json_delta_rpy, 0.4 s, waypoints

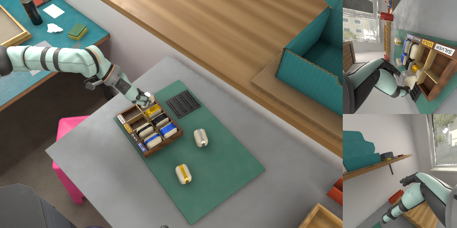R 451 -253 400, 69 56 -45, 67 -73 12, 81, tips 13 -10 103, 18 89 104, 3 90 105. L 543 249 95, 60 10 -79, -17 99 0, 18, tips 13 -18 104, 12 -59 105, 6 -36 58. Base. Camera 406 -331 863, 20 52 -83, 90 -43 -6

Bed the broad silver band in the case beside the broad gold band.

{"right": {"position": {"x": 0.0, "y": -0.2, "z": -0.1}}, "left": {"position": {"x": 3.8, "y": 15.4, "z": -10.2}, "rotation": {"roll": 0.6, "pitch": -0.3, "yaw": -0.3}, "grip": 0.03, "thumb": {"thumb_x": -0.1, "thumb_y": -4.0, "thumb_z": -0.6}, "index": {"index_x": 0.4, "index_y": 3.7, "index_z": -0.7}, "middle": {"middle_x": 0.0, "middle_y": 0.0, "middle_z": -0.1}}, "base": {"forward": 0.1, "left": -0.1, "turn_left": 0.0}}
